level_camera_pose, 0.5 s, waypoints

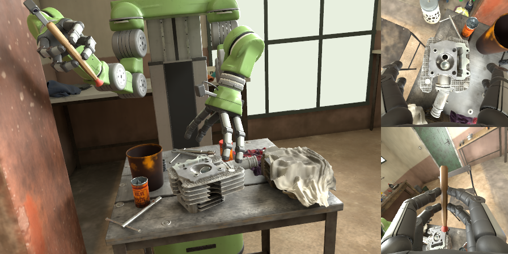R -228 5 572, 52 26 -81, -80 49 -35, 7, tips 18 -12 146, 18 11 146, -18 11 145, -18 -12 145. L 24 257 649, -39 90 -21, -47 0 88, 126, tips 19 87 138, 18 -87 138, -18 -87 138, -18 87 138. Base. Camera 398, -3 29 96, 100 9 0
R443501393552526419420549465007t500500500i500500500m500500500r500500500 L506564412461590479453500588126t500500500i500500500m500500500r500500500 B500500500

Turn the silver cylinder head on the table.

R443500393552526418420549465000t500524487i500464477m500466478r501537475 Lm500499499
